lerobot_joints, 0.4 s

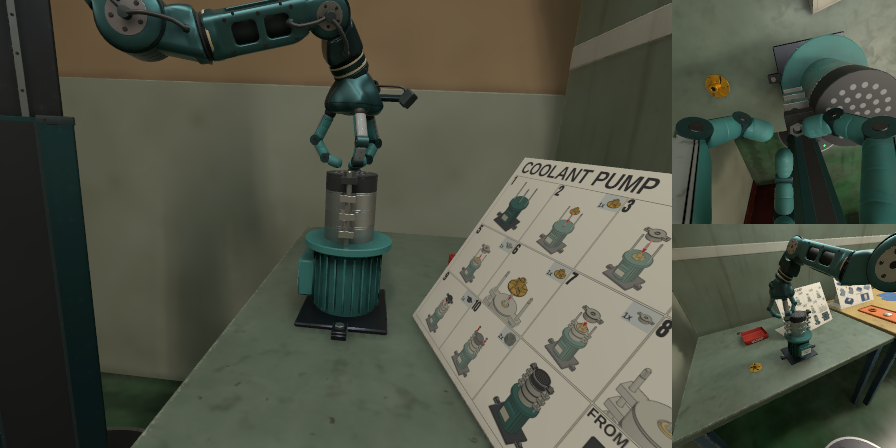R joints -52 28 77 23 -73 144, 362 424 228, -1 -1 -100, -5 -100 1, 30, tips 0 -21 136, 24 14 138, -18 11 137. Torso joints 834. Base. Camera 811 -69 287, -67 70 -23, 71 70 5
{"j1.pos": -51.8, "j2.pos": 28.2, "j3.pos": 77.0, "j4.pos": 22.8, "j5.pos": -72.9, "j6.pos": 144.4, "grip.pos": 20, "thumb_x.pos": 0.0, "thumb_y.pos": -20.6, "thumb_z.pos": 136.3, "index_x.pos": 23.8, "index_y.pos": 13.8, "index_z.pos": 137.6, "middle_x.pos": -18.3, "middle_y.pos": 10.6, "middle_z.pos": 136.5, "t1.pos": 834.3, "forward.pos": 0.0, "left.pos": 0.0, "turn_left.pos": 0.0}

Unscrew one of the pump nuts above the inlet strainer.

{"j1.pos": -47.5, "j2.pos": 30.4, "j3.pos": 73.9, "j4.pos": 26.0, "j5.pos": -73.2, "j6.pos": 139.5, "grip.pos": 17, "thumb_x.pos": 0.0, "thumb_y.pos": -21.6, "thumb_z.pos": 136.3, "index_x.pos": 18.0, "index_y.pos": 10.5, "index_z.pos": 136.7, "middle_x.pos": -17.6, "middle_y.pos": 10.0, "middle_z.pos": 136.3, "t1.pos": 834.2, "forward.pos": -0.2, "left.pos": 0.0, "turn_left.pos": 0.2}
